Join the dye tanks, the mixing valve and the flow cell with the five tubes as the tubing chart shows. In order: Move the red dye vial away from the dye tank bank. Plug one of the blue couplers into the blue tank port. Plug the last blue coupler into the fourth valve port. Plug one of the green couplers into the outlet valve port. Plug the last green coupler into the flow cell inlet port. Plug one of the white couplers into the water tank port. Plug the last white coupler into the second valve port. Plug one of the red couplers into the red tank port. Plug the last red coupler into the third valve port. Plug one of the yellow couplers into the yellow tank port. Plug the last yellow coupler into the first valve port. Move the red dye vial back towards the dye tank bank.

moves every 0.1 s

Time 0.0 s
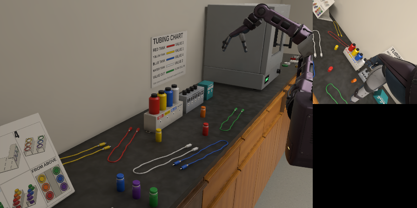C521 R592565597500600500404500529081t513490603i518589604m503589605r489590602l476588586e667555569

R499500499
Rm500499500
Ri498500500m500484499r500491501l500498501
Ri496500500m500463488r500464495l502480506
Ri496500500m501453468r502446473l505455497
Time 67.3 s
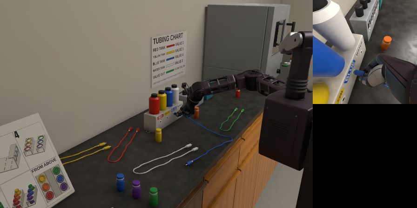C521 R530654611427568499548553570000t512532603i514547605m506537555r492535549l482534544e615598584

Rt502509498i502491497m500501498
Rt502510497i502490496r500501498l500501499
R498498499t503517493i503483492r500500499
R496498500t504524487i505475486
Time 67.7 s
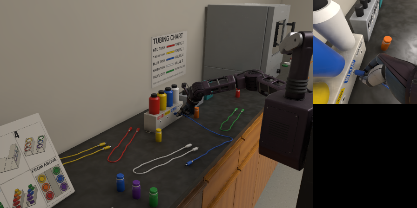C521 R529654611427568499548553570000t512534603i515545604m506538553r492536547l482535543e615598584

R494498500t504524488
R493497500
R493497501
hold
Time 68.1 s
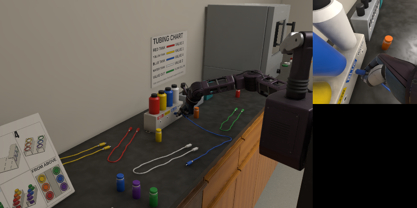C521 R528654611427568499549553569000t510538602i514544604m506538553r492536547l482535543e613598583

Ri505477487
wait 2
R495496503
R495495506
R494495506
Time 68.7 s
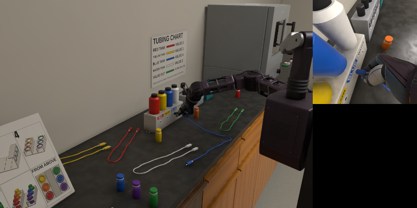C521 R528654611427568499549553569000t509538601i514544604m506538552r492536547l482535543e613598583

R493496506
R493496506
hold
R496498504
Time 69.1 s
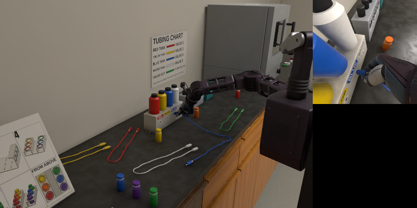C521 R528653612427568499549553569000t509538601i514544604m506538552r492536547l482535543e613599583

R498499503
R500500502
R501500501
R501499500
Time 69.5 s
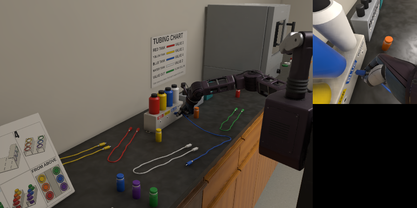C521 R529654612427568499548553570000t509538601i514543604m506538552r492536547l482535543e614598584

R501498499i505477487
hold
hold
hold
Rt506512494i503485492m500499502r500500501l500499501
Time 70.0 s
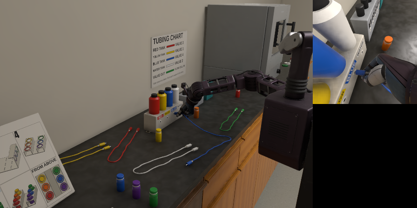C521 R529654612427568499548553570000t509538601i514543604m506538552r492536547l482535543e615598584

Rt504497501i500500499m500499503r500497503l500499503
Rt504486503i499512501m500499508r500498507l500498504
Rt503486502i498513501m500499506r500499507l501498505
Rt502487502i498512501m499500506r500500506l501499504
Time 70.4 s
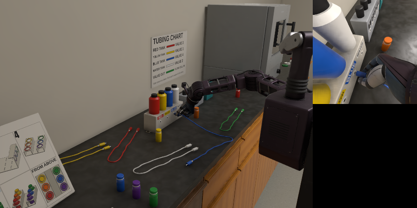C521 R529653612426568499548553570008t512525604i513554605m506537559r492534554l482533548e615598584

Ri499506501l501499502
Rt500498500i500501500m500500502r500500501l500500501
R501500498t500501500m500500502l500500501
R504500497i500498500
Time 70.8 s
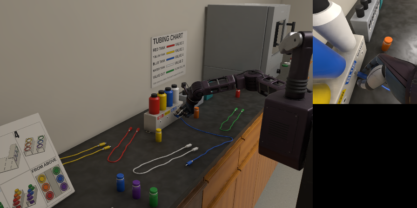C521 R529653612426568499548553570013t513522604i513557605m505537561r492534556l482533550e615598584

R508500495
R510500494
R510500495
R506500496e505495501
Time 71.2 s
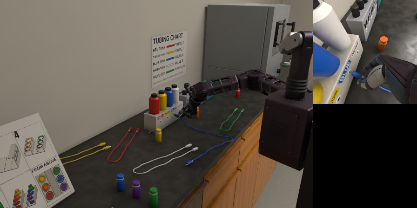C521 R532654610426568499548553570012t513523605i513556606m505537562r492534556l482533550e618598585

Re500495500
hold
hold
hold
R500501498
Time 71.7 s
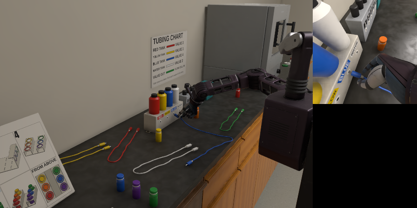C521 R533654610426568499548553570012t513523605i513556606m505537562r492534556l482533550e618597585

R500503498
R499505498
R499505498
hold
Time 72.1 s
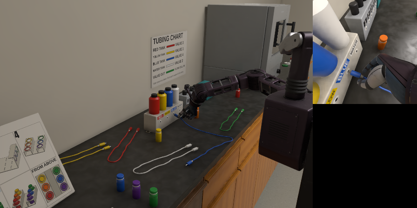C521 R533655610426568499548553570012t513523605i513556606m505537562r492534556l482533550e618598585

R500501499
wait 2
R500499498
R500500498t500505500i501494500
R499501498
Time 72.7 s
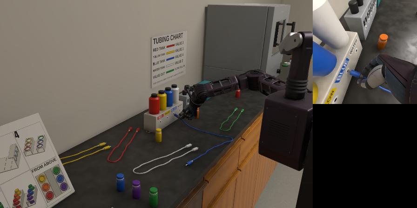C521 R533656610426568499548553570008t513525605i513554606m505537562r492534556l482533550e618598585

Rt500505500i501494500
Rt500503500
R499499499t501507498i501492497r500500499l500500499
Rt500502500i500498500r500500499l501500500
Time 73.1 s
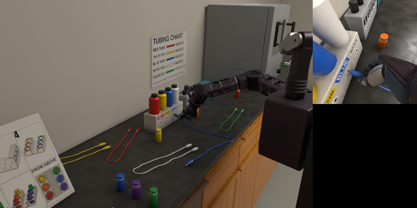C521 R532657610426568499548553570000t513530604i514547605m505537562r492534555l482533550e618598585

R500498498t501509497i501491497m500500499l500500499
R501496498t501515494i502485494m500500497r500500497l500500498
R501494498t502516494i503484493l500500498
R501493499t501512496i502488495m500500497l501500498
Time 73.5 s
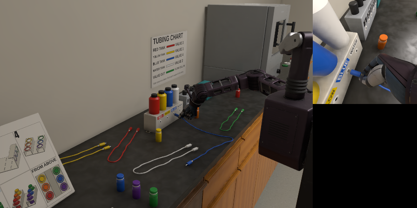C521 R533655610426568499548553570000t513532603i514546605m505537560r492534553l482533548e618598585

R500493499t501510497i502489496m500500497r500500498l501501498
R499494499t501509497i501490496r500500498
R498495500t501508497i502491497m500500497r500500498l500500498
R496496501t501507498i501492498r500500498l500500498
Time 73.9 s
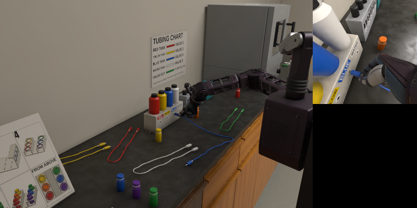C521 R533653610426568499548553570000t513532604i514546605m505537556r492534551l482533546e618597585

R496497501t501506498i501493498m500500498r500500498
R496498500t501505499i501494498m500500498r500501498
Rt501504499i501495498l500501499
R497500499501500500500t501503500i501496499m500500501r499501500l500501500
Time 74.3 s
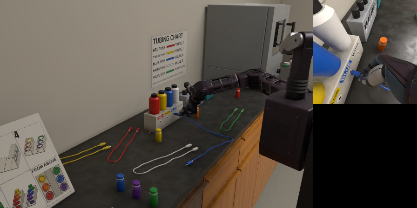C521 R532653610426568499548553570000t512531604i514546605m505537554r492534549l482534544e618597585

Rt500502499i500497499m500500502r499500502l500500501
Rt500501500i500498500m500500503l500499502
Rm500500503r500500503l500499503
Rm500500503
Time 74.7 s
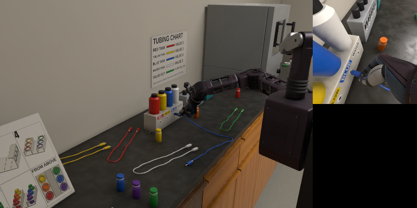C521 R532653610426568500548553570000t512530604i513547606m505537558r491534551l482533547e617597585

R497500500r500500502
R495500501t501501500m500500502r500500502l501500501
R494500501l501500501
R493500501i500498499
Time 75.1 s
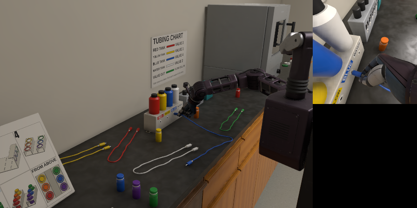C521 R531653611427568500548553570000t511530605i513548606m505537560r491534553l482533548e617597585

Rm500500501l500500501
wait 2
Rr500500501
hold
Rt500501500i500498500
Rt499500500i500499500r500500499
Rt500498500i500502500
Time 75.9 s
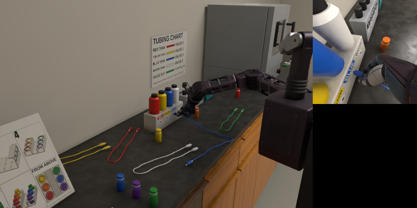C521 R530653611426568500548553570002t511528605i513549606m505537561r491534554l482533549e616597584

Rt500496500i499504500
Rt501490500i499511499r500500501
Rt501490500i500512499m500500501l500500501
Ri500508499
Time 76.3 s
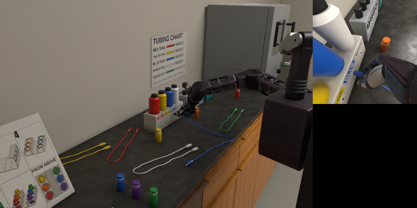C521 R530653611426568500548553570014t512521605i512558606m505537561r491534554l482533549e616597584

hold
Rt501500499m500500501r500499501
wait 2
Ri500499500
R502495497
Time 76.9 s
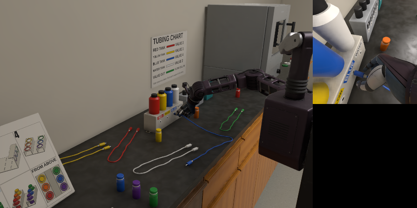C521 R530653611426568500548553570018t513518604i513561605m505537562r492533556l482533550e616597584

R505488495
R507481494
R507480494
R505484495
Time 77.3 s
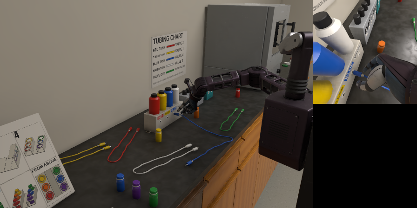C521 R533647609426568500548553570018t513518604i513561605m505537562r492533556l482533550e619594585

hold
R500497498
hold
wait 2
Rt500497501i500504501m500500504
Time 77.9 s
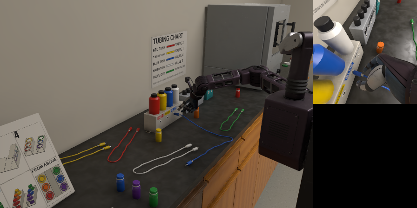C521 R533645609426568500548553570018t513518604i513561605m505537562r492533556l482533550e620593585

Rt499488502i502513502m499502518
Rt500478501i504522501m498521536
Rt500476499i505523498m499544538
Rt500482497i506516497m501548524
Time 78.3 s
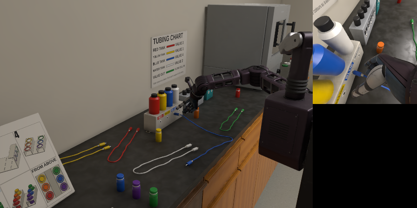C521 R533645609426568500548553570067t513495605i517585606m504565603r492533556l482533550e620593585

Ri504508498m502532507
Rt500496499m501516500
hold
Rt500505501i500495501m500494500
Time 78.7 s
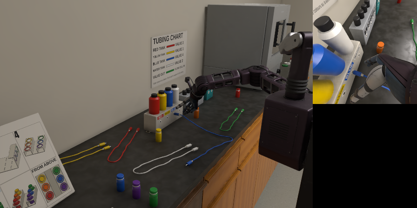C521 R533645609426568500548553570081t512490603i520589604m505589606r492533556l482533550e620593585

R499502500t500512501i500488501m500489500
R497504501501501501500t500513501i500487501m500489500
R496506502501501502500t500512500i500489500m500489500
R496506502501502502500t500512500i500489500m500488500
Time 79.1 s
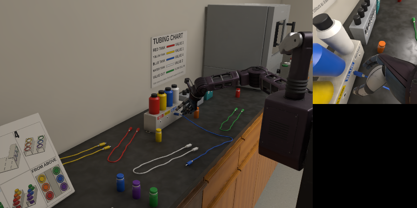C521 R532647610425567501548553570057t513504605i520574606m505574606r492533556l482533550e619594585

R496506503501501502500t500513500i500489500m500488500
R496507502501501502500t500513500i500489500m500488500
R497507502501501501500t500511500i500489500
R497507501t500503500i500494500m500494500
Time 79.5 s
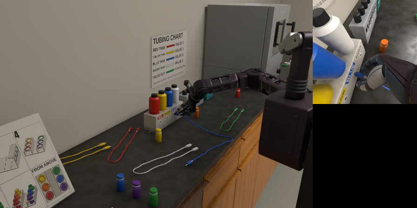C521 R531650612424565503548553570029t512519605i520560606m505561606r492533556l482533550e618596585

R497507501t500503500i500496500m500496500e496500498
R497507500t500503499i500497499m500497499e497500498
Rt501512497i499493498m500494498r500501498l500500499e498500499
R500501499t500501500i500499500m501500500r500501500l501500500
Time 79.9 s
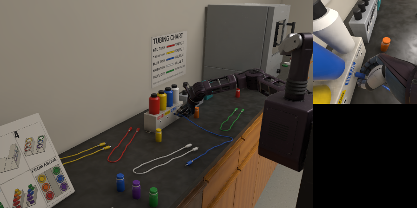C521 R530652612424565503548553570018t513525603i520554604m505555604r492534555l482533549e616597584

Ri500502501m500501501
Rr500500501l500500501
Rm500501500
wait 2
Rt500506500i500493500m500495500
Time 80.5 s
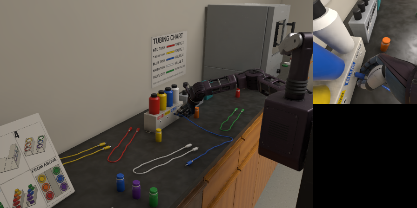C521 R530653612424565503548553570024t512521604i520558606m505558605r492534556l482533550e616597584

R500498499
Ri500493499m500495500
Rt500505500i500493499m500495500
Rt500504500i500494500m500495500
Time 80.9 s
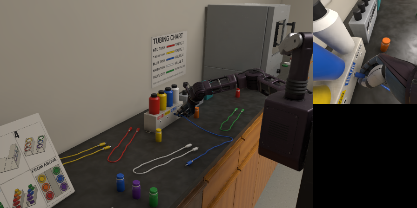C521 R530652612424565503548553570011t512527605i520549606m505551605r492534556l482533550e616597584

Rt500499500i500498500m500495500
Rt500502499m500499499
Rt502513495i499494497m500495497r500500499l501500499
Rt503525490i498489495m499491495r500500497l501500498
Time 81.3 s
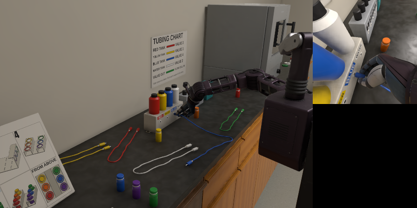C521 R530652612424565503548553570009t512527604i520548605m506549605r492534555l482533550e616597584

Rt504531486i497485494m499487494
R499500498t503529487m499487493l500500498
R498500499500500501500i496485494m499486493r500500498l500500498
R496500500t504527487r500500498
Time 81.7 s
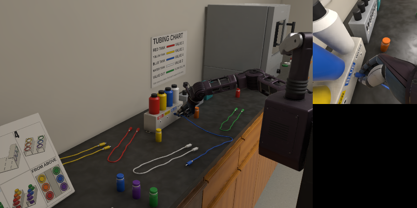C521 R530652612424565503548553570006t512530604i520547605m506549605r492534552l482533547e616597584

R495500500r500500498l501500498
R494500500
R493501500i497485493m499486492r500500498l500500498
R493501500
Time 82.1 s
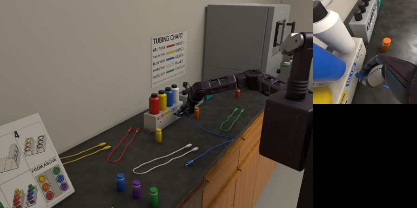C521 R529652613424565503548553570006t511530604i519547605m504549605r492534550l482533545e615597584

R493501500
Rr500501498l500501498
hold
hold
R493503500
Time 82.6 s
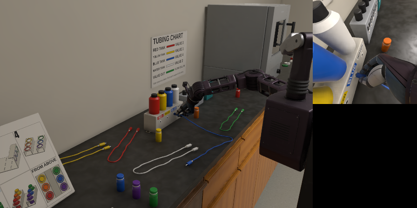C521 R529652613424565503548553570006t510530604i519547605m503549605r492535548l482534543e615598584

R491504500r500501499l500501500
R490504501
R490503501
hold
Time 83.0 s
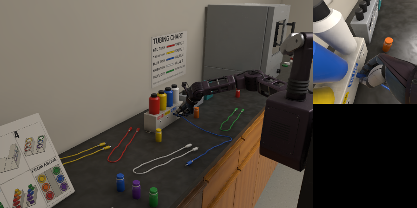C521 R528652613424565504548553569006t510530604i519547605m502549605r492535547l482535543e614598584

hold
R495502499
R498501498
R500501498
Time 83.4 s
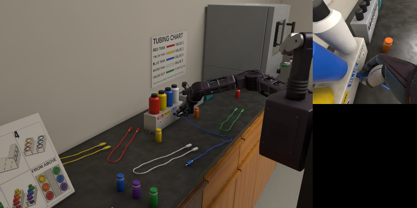C521 R528652613424565503548553570006t511530604i519547605m503549605r492535547l482535543e614598584

R502501497
hold
R502500496
hold
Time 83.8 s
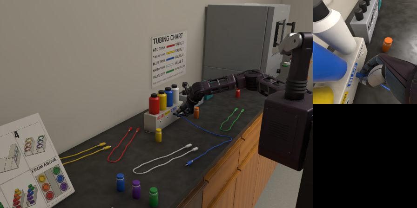C521 R529652613424564503548553570006t512530604i519547605m503549605r492535547l482535543e615598584

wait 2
Rt502514495i499492497m501492497
Rt499500500i500499500m500499500
Rt500498500i500502500m500502500
Rt500496500i500504500m499504500
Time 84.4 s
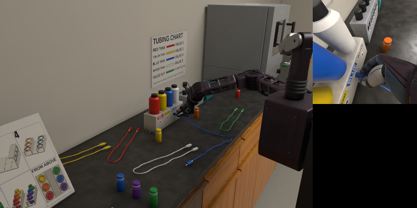C521 R529652613424564503548553570010t512527605i520549606m503551606r492535547l482535543e616598584

Rt500492499i500509499m500509499r500500501l500500501
R500500499t500493500i500509500m501508500r500498503l500498504
Rt500495500i500506500m502504500r500499505l500499503
Rt501499500i500502500r500499503l501498504
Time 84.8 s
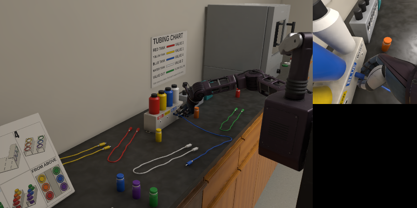C521 R529653613424565503548553570025t512521604i520558605m504558605r492534551l481534546e616598584

R504496498m502499500r500500502l501499503
R512489496r500500502l501499503
R520481493m501500500
R525475488r500500502
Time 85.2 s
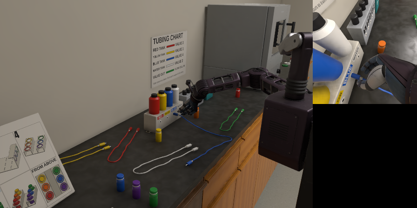C521 R534648611424565503548553570024t513521604i520558605m505557605r492534553l482533549e620595586

R524474486r500500502l500500501
R519478487e521485503
R511486490e512488501
R505494494r500500501
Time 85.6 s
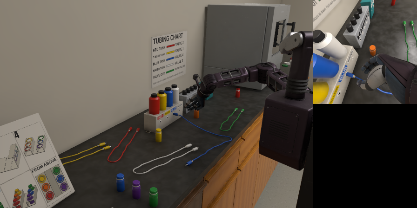C521 R541641607424565503548553570024t513521604i520558605m505558605r492534555l482533550e628590587

R501498497
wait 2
Rt500499501i500501501
Rt499493502i499509502m499493495
Rt500482502i497520502m499484482
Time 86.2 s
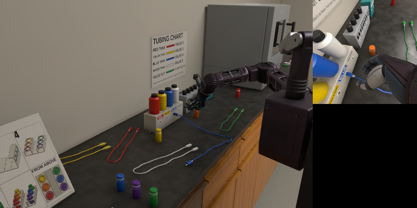C521 R541641607424565503548553570029t512517605i519563607m505554602r492534555l482533550e629589587

Rt500474500i496526499m500480467
Rt500475497i495522496m500487465
Rt500484497i495512496m501495479
Ri497505498m501499492
